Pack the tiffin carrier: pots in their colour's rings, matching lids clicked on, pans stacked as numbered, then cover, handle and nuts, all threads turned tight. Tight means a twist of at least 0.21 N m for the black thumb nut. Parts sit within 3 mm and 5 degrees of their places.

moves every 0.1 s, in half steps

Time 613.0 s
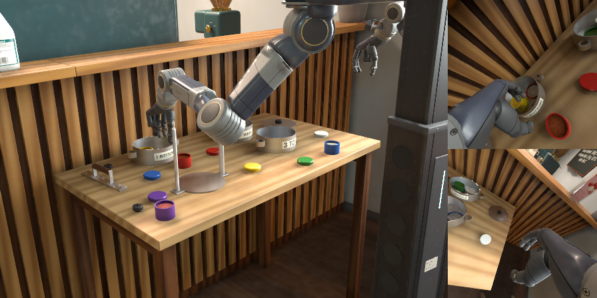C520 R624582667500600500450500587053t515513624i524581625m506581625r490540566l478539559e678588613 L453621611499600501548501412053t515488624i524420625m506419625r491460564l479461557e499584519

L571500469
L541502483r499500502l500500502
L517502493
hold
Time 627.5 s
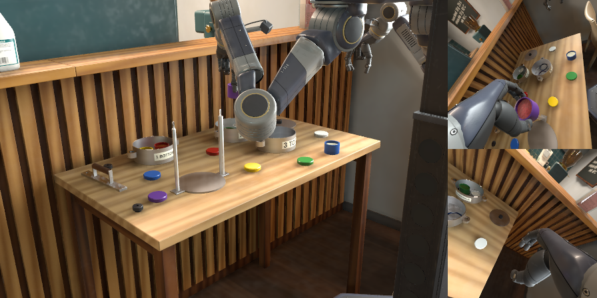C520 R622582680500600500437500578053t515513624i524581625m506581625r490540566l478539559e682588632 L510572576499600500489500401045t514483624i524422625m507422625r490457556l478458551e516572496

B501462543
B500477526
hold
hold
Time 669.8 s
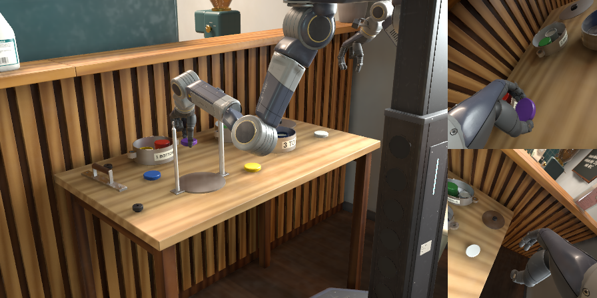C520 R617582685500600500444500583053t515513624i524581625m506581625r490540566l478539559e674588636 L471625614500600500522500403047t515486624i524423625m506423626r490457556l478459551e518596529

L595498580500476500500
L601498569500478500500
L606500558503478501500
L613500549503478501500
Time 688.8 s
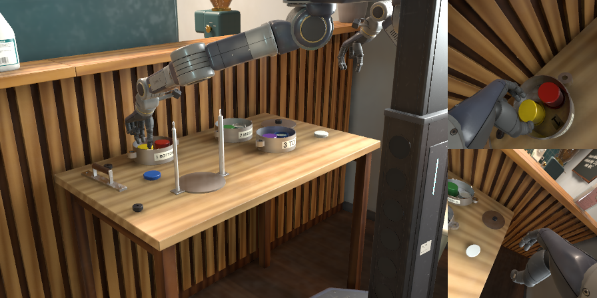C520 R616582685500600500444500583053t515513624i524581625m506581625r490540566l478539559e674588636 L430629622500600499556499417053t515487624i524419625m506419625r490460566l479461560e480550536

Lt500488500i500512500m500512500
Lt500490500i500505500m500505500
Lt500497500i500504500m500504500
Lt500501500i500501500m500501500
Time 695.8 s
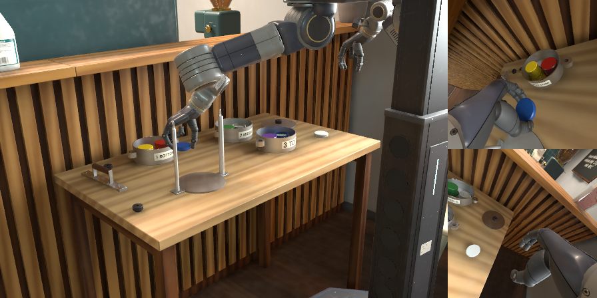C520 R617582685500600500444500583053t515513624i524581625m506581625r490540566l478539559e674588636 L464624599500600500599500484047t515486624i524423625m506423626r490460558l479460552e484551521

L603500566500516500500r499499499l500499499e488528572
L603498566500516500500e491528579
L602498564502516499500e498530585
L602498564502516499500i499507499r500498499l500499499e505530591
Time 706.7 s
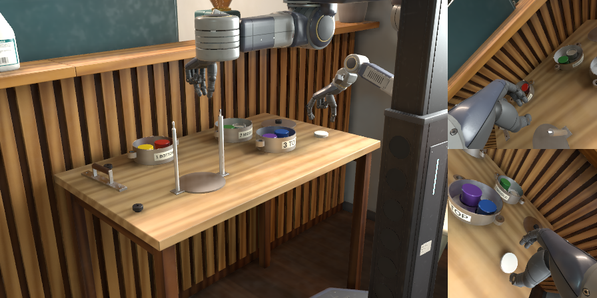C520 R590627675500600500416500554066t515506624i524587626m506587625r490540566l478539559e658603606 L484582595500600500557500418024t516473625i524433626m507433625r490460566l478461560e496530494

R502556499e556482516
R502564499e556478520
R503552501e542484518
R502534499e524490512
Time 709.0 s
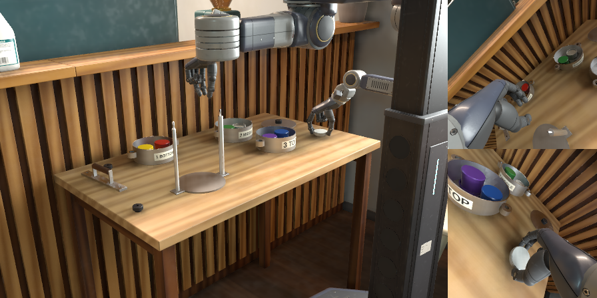C520 R589640675500600500416500554049t515516624i524579625m506579625r490540563l479539557e670598612 L484582595500600500557500418024t516473625i524433626m507433625r490460566l478461560e496530494

R477438503r500500497l501500498e489498537
R451424507r500500497l500500498e459508549
R430442509t500514498r500500497l500500498e451504565
R419468509e460490583
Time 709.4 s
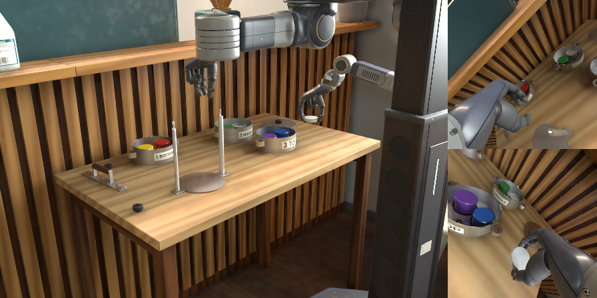C520 R578626677500600500416500554048t515515624i523578626m506578626r490540559l479540554e665598623 L484582595500600500557500418024t516473625i524433626m507433625r490460566l478461560e496529494

R409482511t500515498m500493498r500501497l500501498e458482593
R398490514501502502500e441476593
R387496514e426470588
R380498512i500493499r500501499l500501498e414464580
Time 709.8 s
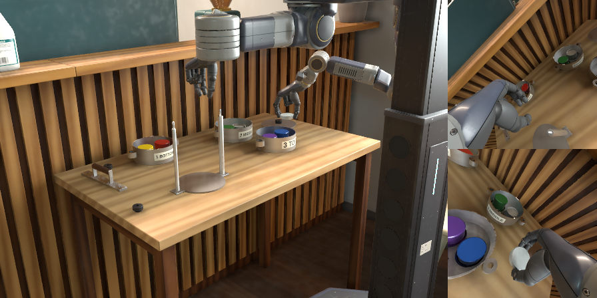C520 R554625680500600499416501555048t515515624i524578626m506578625r490541557l478541552e652593644 L485582595500600500557500418024t516473625i524433626m507433625r490460566l478461560e496530494

R376498514503500501500e403460570
R376500514e398456557
R380500514r499502499e394454543
R385498514501502502500e393452528
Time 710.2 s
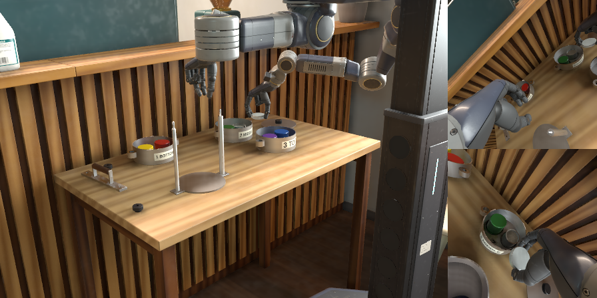C520 R527625683501600499416501555048t515515624i524578625m506578625r490542556l478542551e629583657 L484582595500600500557500418024t516473625i524433626m507433625r490460566l478461560e497530494

R396498514e399454513
R425500511e425464502
R457500507e456476498
R485500506
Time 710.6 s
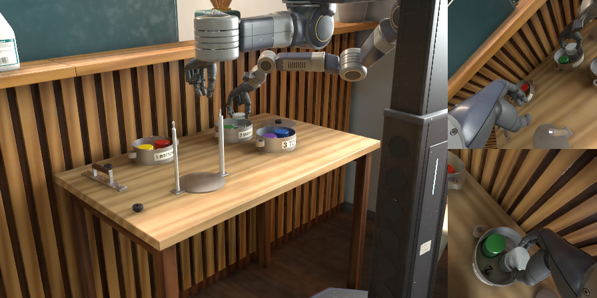C520 R512624685501600499417501555048t515515624i524578625m506578625r490543556l478542551e612575658 L484582595500600500557500418024t516473625i524433626m507433625r490460566l478461560e497529494

R499498503
L504498500
R504500500501500502500
hold
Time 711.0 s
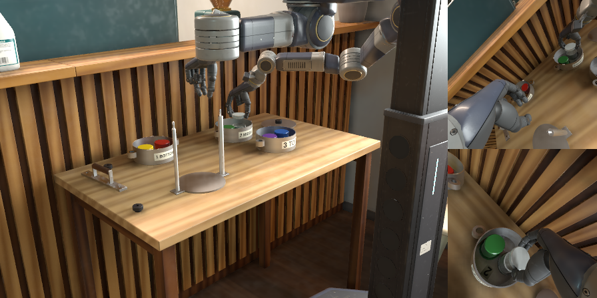C520 R512625685500600500417500555048t515515624i524578625m506578625r490543556l478542551e612575658 L484582595500600500557500418024t516473625i524433626m507433625r490460566l478461560e497529494

hold
R502498499
hold
R503510501
R503524503502502499500
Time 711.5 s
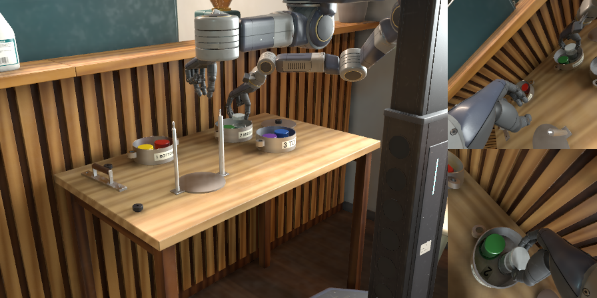C520 R512626685500600500417500556048t515515624i524578625m506578625r490543556l478542551e612575658 L484582595500600500557500418024t516473625i524433626m507433625r490460566l478461560e497529494

R504530500
R504526500
R504522500
R502518499
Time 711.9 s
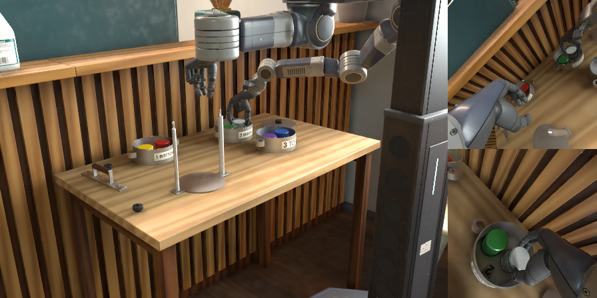C520 R512632686500600501417500556048t515515624i524578625m506578625r490543556l478542551e611577656 L484582595500600500557500418024t516473625i524433626m507433625r490460566l478461560e497529494

R501510497
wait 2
Rt501513498
Rt501506500i499497500m500497500
Rt500499500i500501500m500501500
Rt500498500i500502500m500502500
Rt500498500i500502500m500503500
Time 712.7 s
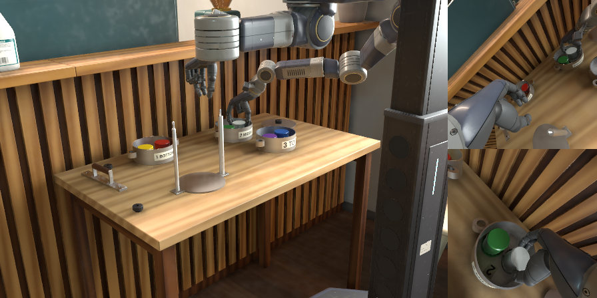C520 R512633685500600501417500556052t515513624i524580626m506580625r490543556l478542551e611577656 L484582595500600500557500418024t516473625i524433626m507433625r490460566l478461560e496529494

hold
Ri500501500m500501500
R503492501r500499502l500499501
R503482501r500498506l501498505
R502476499r500499505l500499504
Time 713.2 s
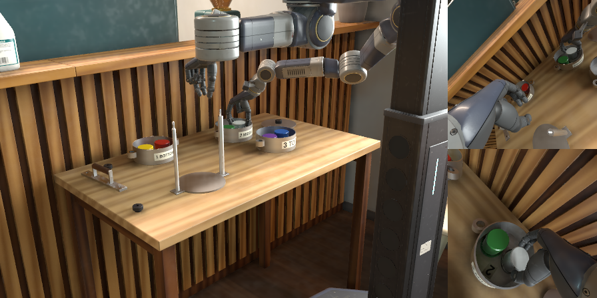C520 R512632686500600501417500556054t515512625i524581626m506581625r490542558l478541552e611577656 L484582595500600500557500418024t516473625i524433626m507433625r490460566l478461560e497529494

R502478499r500499503l500500504
R502484499r500498504l500499504
Rl501499504
R504498498l501499503
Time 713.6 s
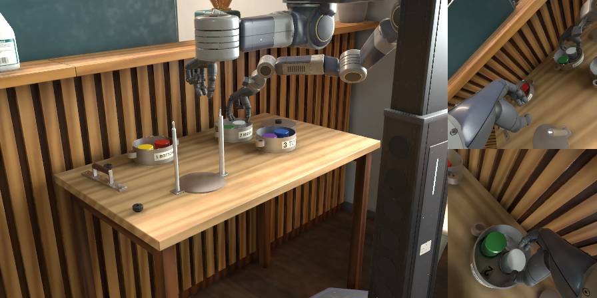C520 R512629685500600501417500556054t515512625i524581626m506581625r490539564l478539558e611576657 L484582595500600500557500418024t516473625i524433626m507433625r490460566l478461560e497529494

Rr500500502
Rr500501501
Rr500501501
Rt500506500i500494500m500494500
Rt500512500i500488500m500488500
Rt500512500i500488500m500488500
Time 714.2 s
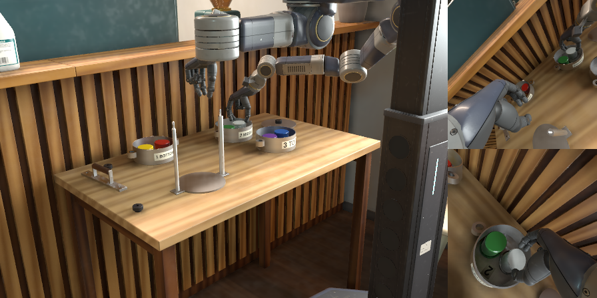C520 R512629685500600501417500556043t515518625i524575626m506576626r490540566l479539559e612576657 L484582595500600500557500418024t516473625i524433626m507433625r490460566l478461560e497529494

Rt500510500i500494500m500495500
Rt500503500i500496500m500495500
Rt500500499m500499500
Rt500504499i499495499m500496499r500500499
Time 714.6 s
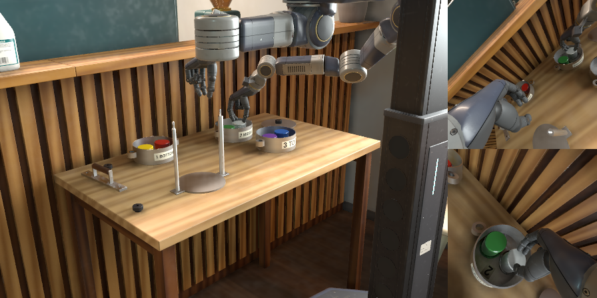C520 R512629685500600501417500556027t515525624i524567626m506568626r490540566l479539559e612576657 L484582595500600500557500418024t516473625i524433626m507433625r490460566l478461560e497529494

Rt500501500i499498500m500499500r500500501
R502500499t500506499i499497499m500497499r500500499l500500499
R502506499t500500501i500501500m501500500r500501500
R502512499t500499500r500500501l500500501
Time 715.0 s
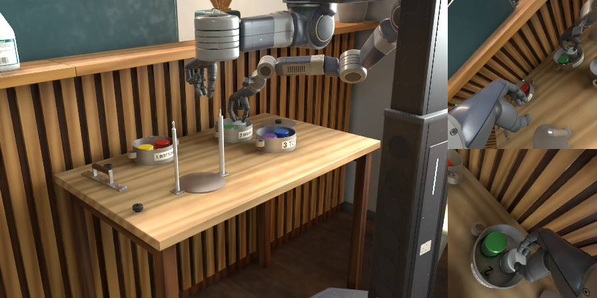C520 R512629685500600501417500556021t515529624i523564625m506565625r490540565l478539559e611576656 L484582595500600500557500418024t516473625i524433626m507433625r490460566l478461560e497529494

R504516498m500501501r500500501
R506524500i501502500
R506530500t500498501i501503501
R506534498
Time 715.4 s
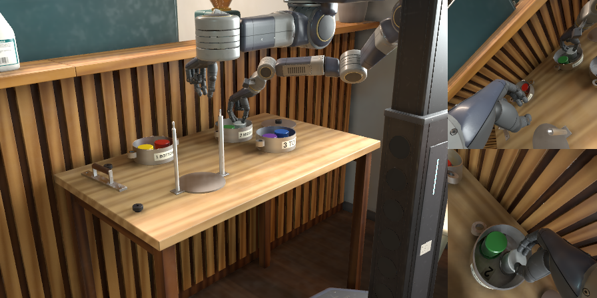C520 R511630686499600501417498556023t515528623i524566625m506565625r490540566l478539560e611576656 L485581595500600500557500418024t516473625i524433626m507433625r490460566l478461560e496529494

R506534500i500501501m499500500
R506530500t501504499i500498499m500498499r500500498l501500498
R508518499t501507499i499497499m500497499r500500497l501500497
R508502499t501506499r500500497
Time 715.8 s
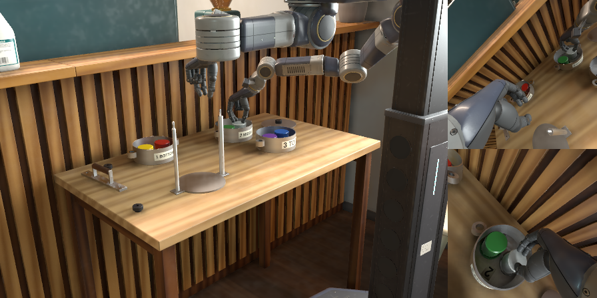C520 R512630685500600501417499556021t514529623i524565625m506564624r490540564l479539558e611576656 L485582595500600500557500418024t516473625i524433626m507433625r490460566l478461560e496530494

R506486500t501506499r500500497l501500497e506494509
R504476498t501503500i500499500r500500497
R503478497t500494501i501504501m500504501r500500502l500500502
Ri501504501r500500502l500500502
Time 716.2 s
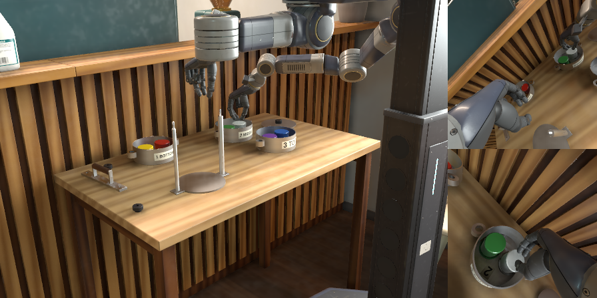C520 R512627685500600500417500556016t515533623i523563625m506563624r490540562l479539556e612575657 L484582595500600500557500418024t516473625i524433626m507433625r490460566l478461560e496529494

hold
R503498501r500500502l500500502
hold
R506492500 L497504499500496500500t499498500i500502500m500501500
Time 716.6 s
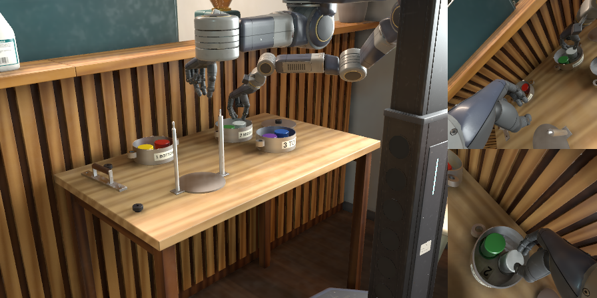C520 R512626685500600501417500556024t515527624i524566625m506566625r490540565l479539559e612575657 L484582595500600500557500418024t516473625i524433626m507433625r490460566l478461560e496529494

R513476499 L486514497500488500500t500494499i499504499m500503499r500500499l501500499
R532462498500502500500 L468532500500478500500t500498500i500502500m500501500r500500501l501500500
R566450499500506500500 L442552506500464500500t500494498i499504499m500504499r500500499l500500499
R597448499500510500500 L424564516500456500500t499500500i500501500m500501500r500500501l500500501
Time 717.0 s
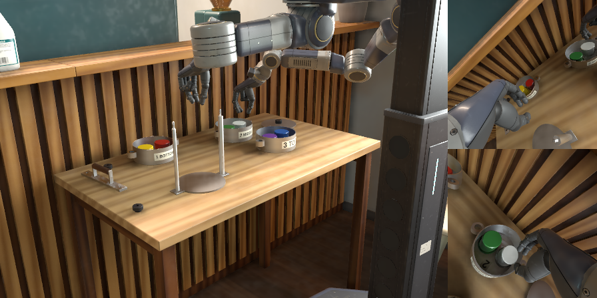C520 R517620685500600501418500557024t515527624i524566625m506566625r490540566l479539560e619577659 L479587595500600500567500425018t515469624i524436625m506435625r490460566l479461559e494535497

R610450500500512500500e587524501 L415566526501454502500t500494499i500503499m500503499r500500499l500500499
R616454498497512499500e587522495 L410564534501454502500t500501500i500499500m499500500r500500501l501500500
R618458497497512499500e583524486 L409560541501458502500t500502501m500500501
R618458499499512498500e578522479 L407556548501464502500t500504501i500498501m500499501l500500501e466534587
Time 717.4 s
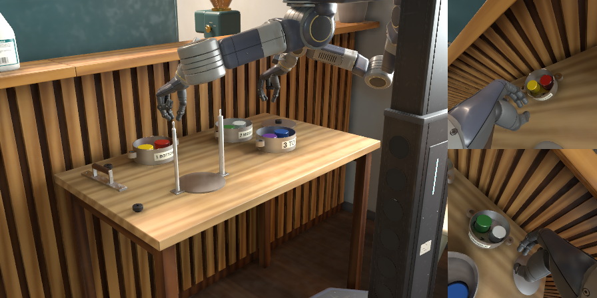C520 R544609685499600501424499565024t515527624i524566625m506566625r490540566l479539560e638583657 L456603603500600500590500455015t515467624i523437625m506437625r490460566l479461559e486545511

R618458499499512498500e574520474 L407552553501466502500e469528595
R618458499499512498500e570516471 L409546558501468502500e474526601
R618458499497512499500 L411544562501470502500e481522607
R618458499497512499500 L413540563501472502500e488518615
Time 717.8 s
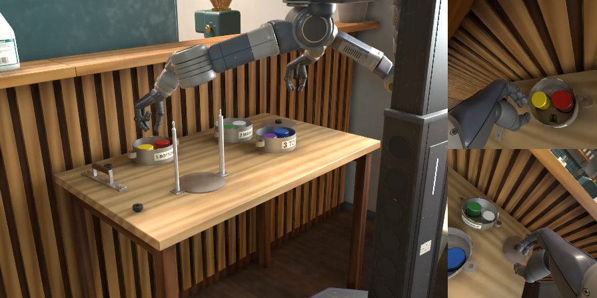C520 R569599686499600501431499572024t515527624i524566625m506566625r490540566l479539560e654587650 L436615615500600500598500478018t515470624i523436626m506437625r490460566l479461560e481551533

R618458499499510498500 L416536564501474502500e497514620
R618458497499510498500 L428528557501478502500e506510614
R618458497497512499500 L451518539501484502500e509506587
R616458498497512499500 L472510522501490502500
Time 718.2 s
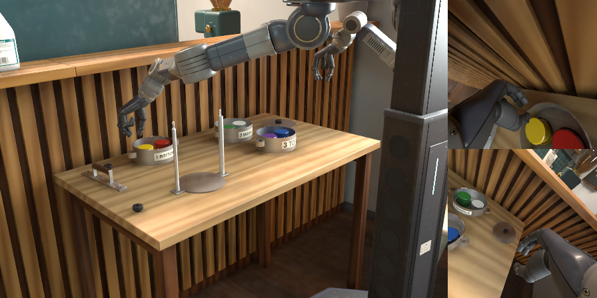C520 R594590686499600500437499578024t515527624i524566625m506566625r490540566l479539560e667589642 L421622627501600499600499494018t515470624i523436626m506437625r490460567l479461560e481553555

R613458497499510498500
R596464498499510498500
R568476498
R541486500499504498500
